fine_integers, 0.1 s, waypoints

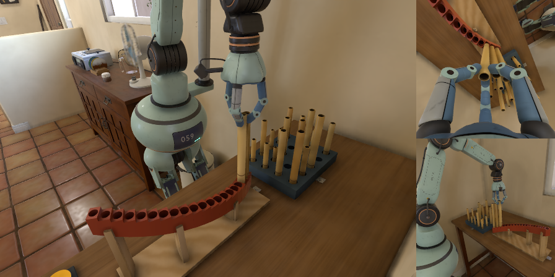R 436 -71 271, 1 -3 -100, -46 89 -3, 14, tips 0 -17 146, 12 6 145, -12 6 145. Base. Camera 780 -421 520, -69 50 -52, 62 79 -7
43621,-7110,27103,-7416,30474,-426,1379,0,-1705,14560,1220,635,14465,-1230,642,14506,0,0,0

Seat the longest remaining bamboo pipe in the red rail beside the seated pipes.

43580,-7109,26293,-7416,30465,-433,0,0,-75,13695,-306,-548,13453,385,-601,13413,27,21,0
